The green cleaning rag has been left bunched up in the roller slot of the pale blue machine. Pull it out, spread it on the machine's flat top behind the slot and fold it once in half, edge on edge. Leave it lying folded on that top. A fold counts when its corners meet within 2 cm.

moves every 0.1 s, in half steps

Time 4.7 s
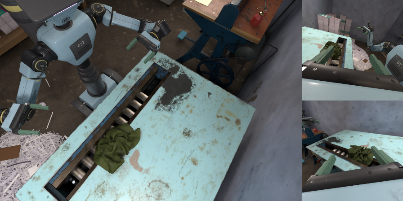C566 R390680302598521496499486401110e321735332 L488668386434514426425496566110e501708479

L500500500500500500496
R512506493501502503500 L500510488503498499500
R528516482505508508493 L500524467507494497493
R548528467508514513500 L501538443510488495500
R563538458509518515496 L503552426514482493494
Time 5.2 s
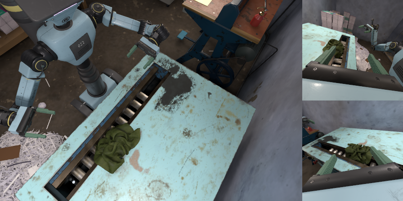C566 R398684297595528491493490401099e321733330 L488675377440521423421494561094e501708476

R572546451510522518500 L503562414517480492500
R575548446511524519495 L504564410518480490493
R578546446513524520500 L504564410518478490500
R577546447512524522495 L504564410518478490493
R574546448510524521500e519436455 L506566411518478490500
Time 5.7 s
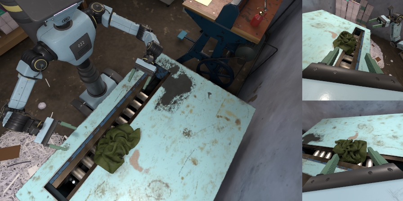C566 R419697283584548476474497404089e320720322 L489692352457539418410492543079e500705464

R573546447511524519496e537444457 L506564411518478490493
R571546446511524519500e561464461 L504564410518478490500
R570544448510524518495 L504564412517478489493
R574546448511524519500 L504566412518478490500
R576544449511522519496 L504564412518480490493
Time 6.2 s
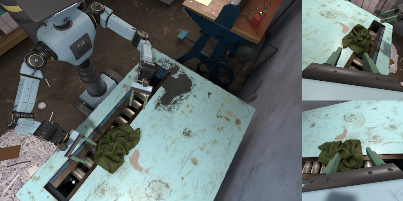C566 R439710269567566466454501411076e340712312 L489710327477556420403495524059e493701445

R574542452511522519500 L503562414518480490500
R570540455510522518500 L503560418515480491500
R557532463509518515500 L503548433513482492500
R542524475507514512500 L503536452510486495500
R524514485503508507500 L501520472507492497500
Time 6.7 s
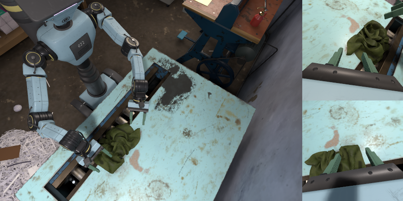C566 R454719259551578463441500420076e366710311 L490723310492567426400499510058e478695424

R510504495501502503497 L502508489501496498497
R503500499500500500497 L501500498
hold
hold
hold
R515516495 L500512486490502501500
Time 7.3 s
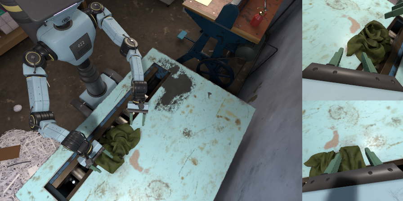C566 R455719259551578463440500420073e368709311 L490724309494567426400500508055e476695422

R528534490501502503500 L499524473480504501500
R528544490 L497532472477504502500
R520542491 L498530477480504501500
R510540495 L499530487487502501500
R508540495 L498532492
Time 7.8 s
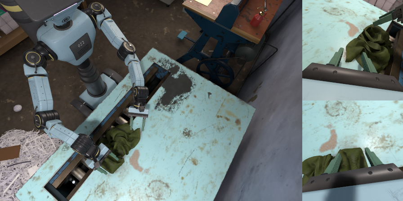C566 R461730257549579463440500420073e373712313 L489731303490553416401500512055e472702420

R504540498 L501532496497500501500
R500536500 L498528499
R500520500 L500516500
R500506500
hold
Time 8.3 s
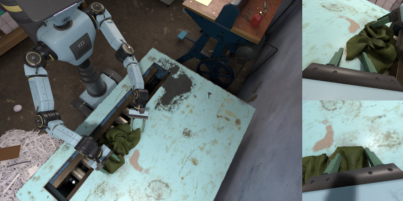C566 R462737256549579462440500420073e373714314 L489737302490552415401500512055e469704419

R500500500502500501495 L500500500498500499495
R500500500
R500500500500500500495 L502502501500500500495
R500500500500500500495
R500500500500500500495 L498500499500500500495
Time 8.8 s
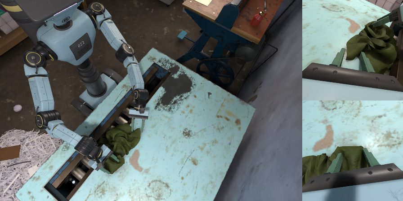C566 R462737256549579463440500420063e373714314 L490737302490551415401500512046e469704419

R500500500500500500495
R498500499500500500495 L500500500500500500495
R500500500500500500495
R500500500500500500495 L500500500500500500495
R500500500500500500495
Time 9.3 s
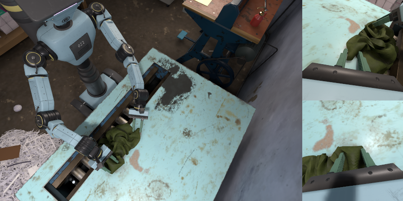C566 R462737257549579463440500420050e373714314 L489737302490551415401500512031e469704419

R500500500500500500495 L500500500500500500495
R500500500500500500495
R500500500500500500495 L500500500500500500495
R500500500500500500495
R500500500500500500495 L500500500500500500495
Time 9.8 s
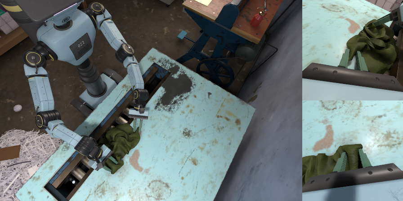C566 R462737256549579463440500420038e373714314 L489737302490551415401500512021e469704419

R500500500500500500495
R500500500500500500495 L500500500500500500495
R500500500500500500495
R500500500500500500495 L500500500500500500497
R500500500500500500495
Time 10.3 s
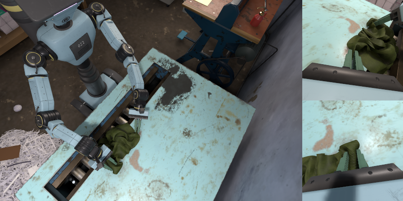C566 R462737257549579463440500420025e373714314 L489737302490551415401500512007e469704419

R500500500500500500495 L500500500500500500497
R500500500500500500495
R500500500500500500495
R500500500500500500495
R500500500500500500495
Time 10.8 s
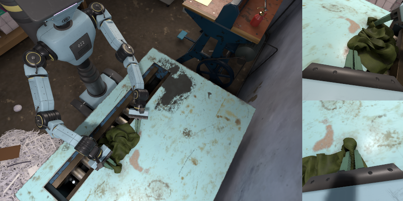C566 R462737257549579463440500420013e373714314 L489737302490551415401500512002e469704419

R500500500500500500496
R500500500500500500497
hold
R500500500500500500497
hold
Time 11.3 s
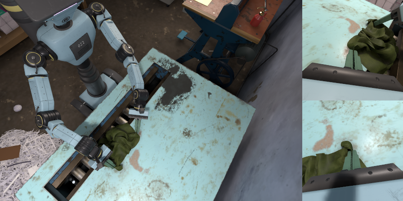C566 R462737257549579463440500420002e373714314 L489737302490551415401500512002e469704419

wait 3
R500500500500500500505
R500494500 L500494500
R500474500 L500474500
R499454502 L501454503
R498442503 L501442506
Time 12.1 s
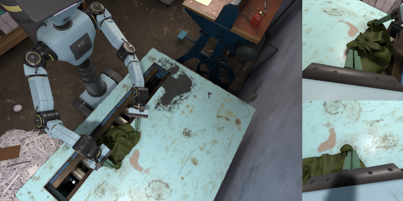C566 R461730257549579463440500420002e373712313 L489730303490551415401500512002e472703420

R497438508498500499500 L502436511
R495434518496500495500e496490495 L505428525499496502500
R491428528495500492500 L509420541497492501500
R488424533494498491500 L508414553497492501500
R487422535492498490500 L509410556497492501500
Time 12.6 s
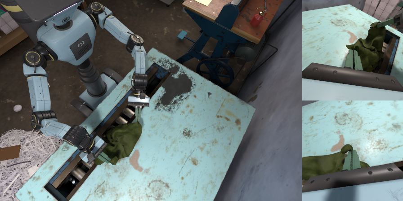C566 R459710263554574459440500420002e371708311 L491709313495550414400500506002e485697431

R488422537494500491500 L509410556497492501500e542474549
R488420537494500491500 L510410559497492501500e536474547
R488422540492500490500 L511410560497492501500
R487424542493500488500 L510410559497492501500
R487424542495500490500 L509412560497492501500
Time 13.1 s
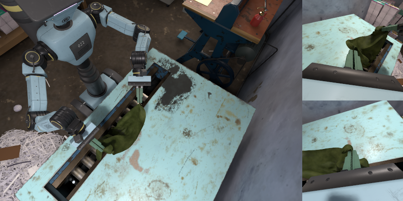C566 R455689274561565454440500420002e368704309 L494684329502548412400500498002e495689445

R487424546494500491500 L508414565497492501500
R489426550492500490500 L506416568496492499500
R488428552492500490500 L503418569496492499500
R487428556494500491500 L501420572493494500500
R488428559494498491500e508458495 L501422575493494500500
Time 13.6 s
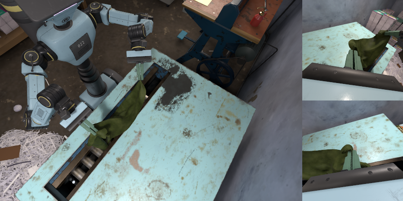C566 R452668288566556450440500420002e370697308 L495662348509543410400500491002e500680458

R489430562494498491500e503456495 L502424578493492500500
R487434561494500491500e496444495 L498424577494492498500
R489436562494500491500e487436494 L498426577494494498500e504480527
R487434563494500491500e488434497 L499426578491494499500e503472550
R487434563494500491500e490432501 L499428578491492499500
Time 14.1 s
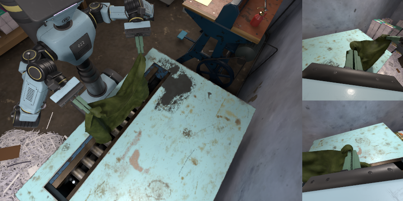C566 R449650305570547447440500420002e368682307 L496641370516536408401500483002e503673472

R488432566492500490500e494430506 L500424581494492498500
R486434562495500490500e497436508 L498428577494494498500
R490442556495498492500e495436511 L499436568494494498500
R493456543494498494500e491446511 L500450552496496499500
R493470529496500495500e492462509 L499466535497496501500
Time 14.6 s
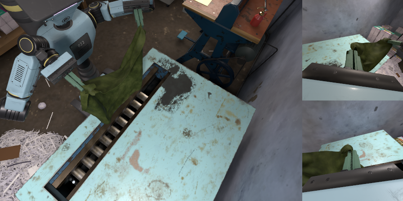C566 R446634320574538444440499420002e367664309 L495624388521531407402500478002e502664484

R497484512e495482504 L501484517
hold
R502500501
hold
hold
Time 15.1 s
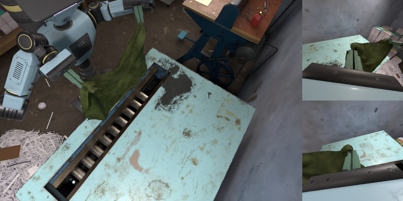C566 R445633322574538444440500420002e366661310 L495623390522531408403500477002e502663485

hold
hold
hold
hold
hold
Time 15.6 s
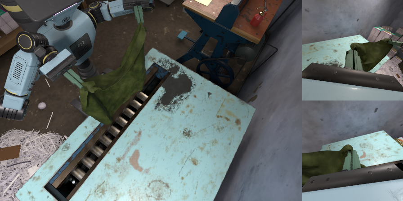C566 R445633322574538444440500420002e366661310 L495623389522531408403500477002e502663485

hold
hold
hold
hold
hold
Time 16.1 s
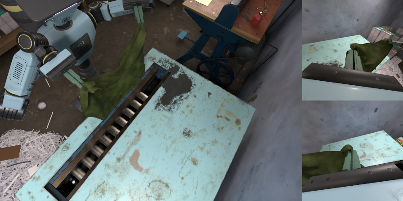C566 R445633321574538444440500420002e366661310 L495623389522531408403500477002e502663485

hold
hold
hold
hold
hold
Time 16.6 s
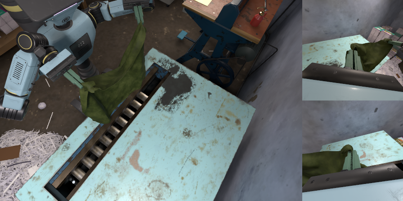C566 R445633321574538444440500420002e366661310 L495623389522531408403500477002e502663485

hold
hold
hold
hold
hold
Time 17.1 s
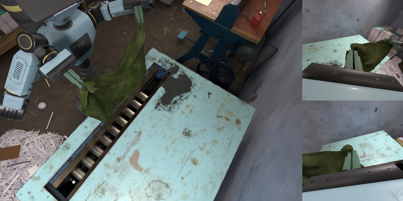C566 R445633321574538444440500420002e366661310 L495623389522531408403500477002e502663485

hold
hold
hold
hold
hold
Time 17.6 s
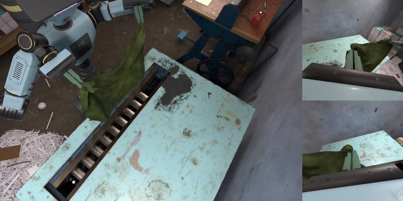C566 R445633321574538444440500420002e366661310 L495623389522531408403500477002e502663485

hold
hold
hold
hold
hold
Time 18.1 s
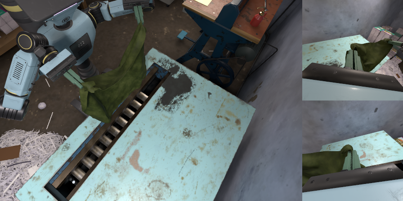C566 R445633321574538444440500420002e366661310 L495623389522531408403500477002e502663485

hold
hold
hold
hold
hold
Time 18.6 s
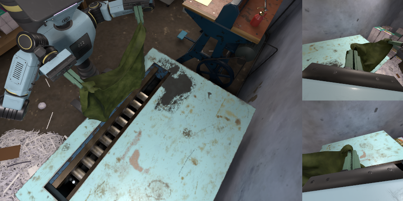C566 R445633321574538444440500420002e366661310 L495623389522531408403500477002e502663485

hold
hold
hold
hold
hold
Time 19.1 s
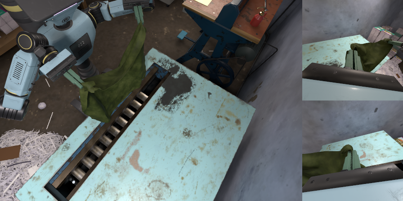C566 R445633321574538444440500420002e366661310 L495623389522531408403500477002e502663485

hold
hold
R501514491503504502500 L522512510502502501500
R505530482506506506500 L547528519506504502500
R511550476506510509500e486506496 L566552519511504502500
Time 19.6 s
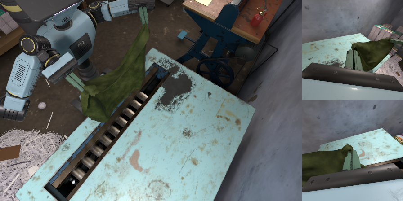C566 R446638319571541443437500422002e366663310 L502627392520534408402500479002e502666487

R514568471508514510500e484510495 L570572514513504502500
R519582471511512509500e496522495 L558588502515504503500
R524596475511512512500 L545598489514504504500
R525600476511512512500 L537602479512502503500
R526598479511512512500 L533604479513500502500
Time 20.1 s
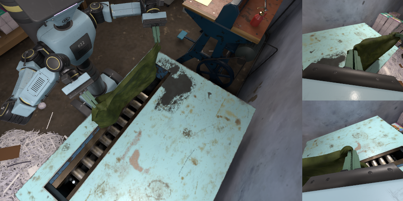C566 R452662312559554440429500430002e366669308 L516653390516546413402500482002e504678492

R528598475511512512500 L534604477513502502500
R531596475512510510500 L537600476513502502500
R535594472511510509500 L541600474512500503500
R534588470507512507500 L541594474508500503500
R536580471506512506500 L542590472504502501500
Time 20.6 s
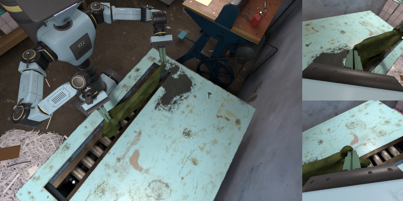C566 R461688305548564440422500438002e371680308 L526680382513555418401500484002e504689490

R536572471502510504500 L546584470
R538568470502508501500e523522505 L547578468498500499500
R541568467502510501500 L547576468
R543566463502510501500 L550576468
R543566463502510501500 L551576466498498499500
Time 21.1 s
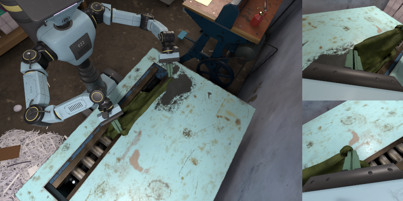C566 R473707296541567438416500445002e379687310 L539702373512555417401500485002e503699483

R543564463502510501500 L552576464
R544564462502510501500 L553576466497500501500
R544564462502510501500 L552574467497500501500
R543564463502510501500 L551572466
R543562463500510500500 L551572466497498498500
